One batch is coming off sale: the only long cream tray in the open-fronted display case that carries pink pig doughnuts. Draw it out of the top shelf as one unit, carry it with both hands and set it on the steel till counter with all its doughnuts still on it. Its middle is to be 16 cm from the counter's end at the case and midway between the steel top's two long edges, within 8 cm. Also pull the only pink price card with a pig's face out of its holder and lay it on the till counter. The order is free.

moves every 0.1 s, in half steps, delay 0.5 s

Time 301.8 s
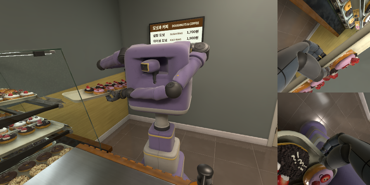C518 R484587589476553419556576533000t517536604i526551605m507551605e418539585 L440585510428462559532407480019t517471603i526437606m507437606e543564446

R537540509 L537536511t503482494i500527487m500517493e521526510
R535534507 L533528509e519520509
R529526508500500502500 L531522508
R523518506 L525514506506500504500
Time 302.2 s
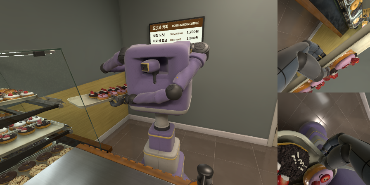C518 R489598592476553419556576533000t517536604i526551605m507551605e425547588 L445595513429462559532407480019t517471603i526437606m507437606e545568449

R516508505 L516506505
R508502503 L508498503
L504494502504500506500
hold
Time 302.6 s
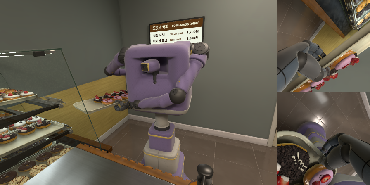C518 R496607594476554419557575533000t517536604i526551605m507551605e431553590 L452604515429462559532408480019t517472604i526438606m507437606e551574450

hold
R510500503498500502500 L510498501
R516506505498498502500 L520506502504500504500
R523512510 L530514504504498504500
